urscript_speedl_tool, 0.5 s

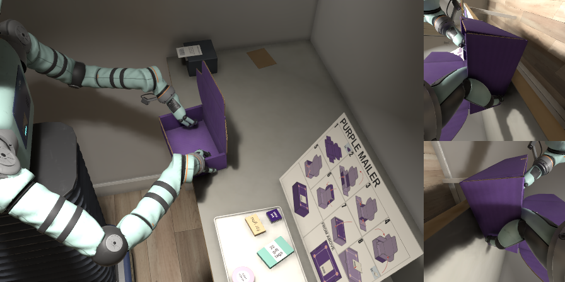R 2 1085 843, 64 76 13, -21 1 98, 7, tips 12 30 104, 17 49 104, 4 49 105. L -70 1088 1048, 57 77 27, -41 -2 91, 9, tips 12 -29 104, 17 -51 103, 3 -49 104. Base. Camera 1956, 0 75 66, 100 0 0

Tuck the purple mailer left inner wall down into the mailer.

speedl(in_tool([-0.022, 0.001, -0.015, 0.00, 0.00, 0.00]), a=5) # right
rq_move(255) # right
set_thumb([0.000, 0.000, 0.000]) # right
set_index([0.000, 0.000, 0.000]) # right
set_middle([0.000, 0.000, 0.000]) # right
speedl(in_tool([-0.032, 0.000, -0.024, 0.00, 0.01, 0.00]), a=5) # left
rq_move(255) # left
set_thumb([0.000, 0.000, 0.000]) # left
set_index([0.000, 0.000, 0.000]) # left
set_middle([0.000, 0.000, 0.000]) # left
set_base([0.000, 0.000, 0.000])
